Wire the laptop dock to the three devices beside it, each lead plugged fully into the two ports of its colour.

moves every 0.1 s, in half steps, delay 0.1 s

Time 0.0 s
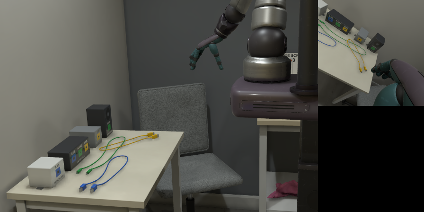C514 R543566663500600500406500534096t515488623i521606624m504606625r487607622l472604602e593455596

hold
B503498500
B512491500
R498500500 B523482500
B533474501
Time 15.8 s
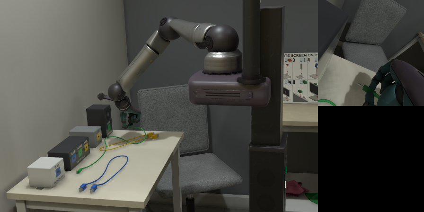C514 R457642711497600506545496589000t520536605i519555608m506545563r490543556l478542551e510528685

hold
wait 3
R500500498
hold
hold
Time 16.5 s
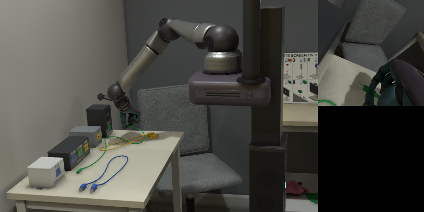C514 R456642711497600506545496589000t520536605i519555608m506545563r490543556l478542551e510528685

R501498498
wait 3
R492500502499496502500
R481500505499490504500
R473500507497482505500
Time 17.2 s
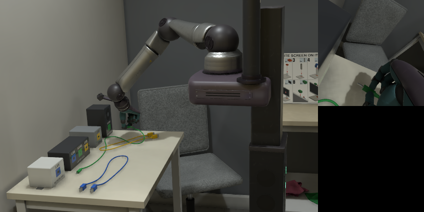C514 R455642711495600505543497590000t520536605i519555608m506545563r490543556l478542551e510528685

R473500507498476507500
R475500508496474507500
R475500508496474507500t500510494
R469500508498478507500
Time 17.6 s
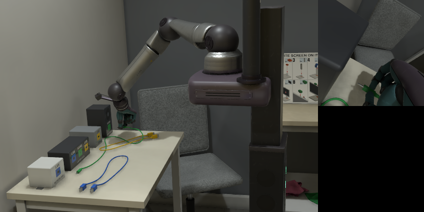C514 R449642713491600502528501596000t519535605i519555608m506545563r490543556l478542551e511528685

R465500509497482505500
R467498506
R473498507
R486498502500498502500
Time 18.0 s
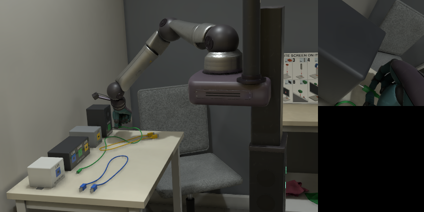C514 R443642714489599500521503598000t519535605i519555608m506545563r490543556l478542551e510529685

hold
hold
R502498500
hold
hold
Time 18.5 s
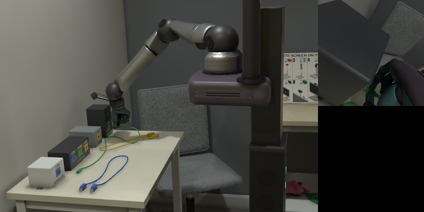C514 R442642715488599500520503598000t519535605i519555608m506545563r490543556l478542551e509529685

R496498499
R492498500
R490498501
R490498502
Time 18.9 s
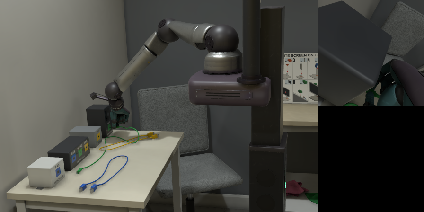C514 R441643715488599500520503598000t519535605i519555608m506545563r490543556l478542551e509530684

R490498502
R490500501
R492498500t500511494i502490494
Rt501513492i503488492
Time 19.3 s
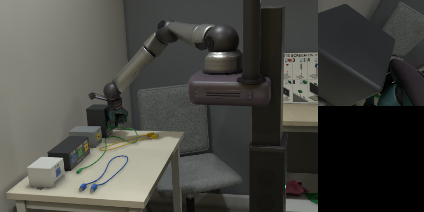C514 R439642715488599500520503598000t518536605i519555608m506545563r490543556l478542551e508531684

Rt501516490i503485490
R500500498t502518488i504483488
Rt502520486i504481486
Rt503522484i505480484
R496498499500506500500
